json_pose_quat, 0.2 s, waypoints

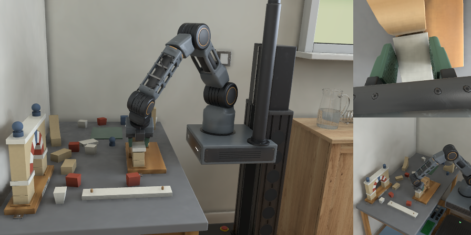R 423 193 105, 0 -50 -87, -100 0 0, 47. Base. Camera 504 1375 510, -18 -95 -25, -98 17 5
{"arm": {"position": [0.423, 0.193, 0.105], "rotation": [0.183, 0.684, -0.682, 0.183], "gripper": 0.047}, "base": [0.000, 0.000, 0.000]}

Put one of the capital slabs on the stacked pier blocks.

{"arm": {"position": [0.423, 0.192, 0.103], "gripper": 0.062}}
